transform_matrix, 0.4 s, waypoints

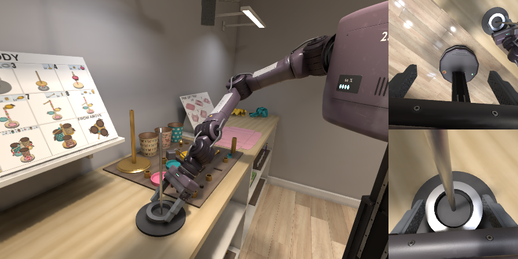R 580 -116 38, 60 30 -74, 46 -89 1, 87. L 499 117 521, 0 0 -100, 0 -100 0, 110. Base. Camera 557 398 443, -12 -95 -29, -99 12 4
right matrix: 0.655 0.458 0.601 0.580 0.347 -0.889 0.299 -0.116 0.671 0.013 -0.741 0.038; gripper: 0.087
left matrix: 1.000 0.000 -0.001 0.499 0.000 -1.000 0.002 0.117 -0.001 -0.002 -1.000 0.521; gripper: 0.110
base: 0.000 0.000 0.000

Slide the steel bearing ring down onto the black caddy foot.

right matrix: 0.656 0.459 0.599 0.579 0.344 -0.889 0.303 -0.116 0.672 0.008 -0.741 0.026; gripper: 0.100
left matrix: 1.000 0.000 -0.001 0.499 0.000 -1.000 0.001 0.117 -0.001 -0.001 -1.000 0.521
